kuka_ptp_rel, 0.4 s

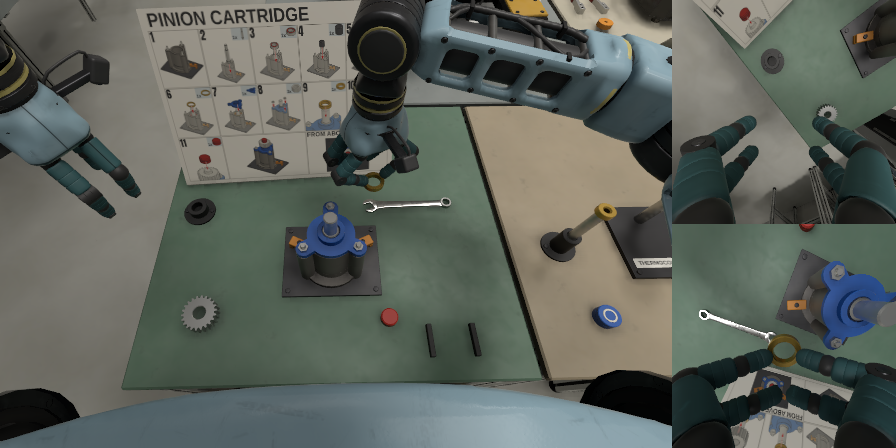R joints 87 29 -84 105 88 -95 -37, 433 -59 146, 1 0 -100, -38 93 -1, 19, tips 19 -17 110, 19 18 110, -19 9 105, -19 -9 105. L joints 90 76 -73 126 -80 104 -76, 372 287 216, 0 0 -100, -60 -80 0, 57, tips 19 37 131, 19 -36 131, -19 -37 131, -19 37 131. Torso joints 661. Base. Camera 120 -1 544, 49 -1 -87, -3 -100 0

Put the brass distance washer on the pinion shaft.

R: PTP_REL {A1 2.16, A2 -7.73, A3 0.37, A4 2.54, A5 2.56, A6 -0.71, A7 10.55}
R: GRIP(4.2)
R: SET_index({index_x 0.0, index_y 1.6, index_z 0.7})
L: PTP_REL {A1 0.00, A2 -0.13, A3 -0.02, A4 -0.04, A5 -0.03, A6 0.02, A7 0.08}
L: GRIP(57.6)
